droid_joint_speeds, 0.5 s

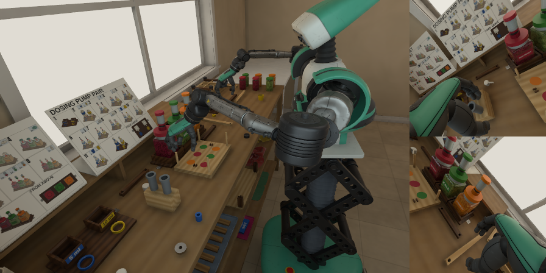R joints 35 87 -24 121 78 -64 23, 452 -325 211, 0 -1 -100, 98 21 -1, 54, tips 15 12 124, 23 81 125, 7 82 125, -10 40 66, -21 39 60. L joints 114 72 -105 117 71 -65 49, 502 268 222, 0 -1 -100, -100 1 0, 54, tips 15 -12 124, 23 -81 126, 6 -81 126, -10 -40 66, -21 -39 59. Torso joints 309. Base. Camera 197 955 670, 27 -83 -48, -96 -25 -10

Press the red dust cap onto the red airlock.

[0.00, 0.00, 0.00, 0.00, 0.00, 0.00, 0.00, 0.43, 0.000, 0.000, 0.000, 0.000, 0.000, 0.000, 0.000, 0.000, 0.000, 0.000, 0.000, 0.000, 0.000, 0.000, 0.000, -0.04, 0.38, 0.01, 0.18, -0.01, 0.02, -0.20, 0.44, 0.000, 0.000, 0.000, 0.000, 0.000, 0.000, 0.000, 0.000, 0.000, 0.000, 0.000, 0.000, 0.000, 0.000, 0.000, 0.000, 0.000, 0.000, 0.000]
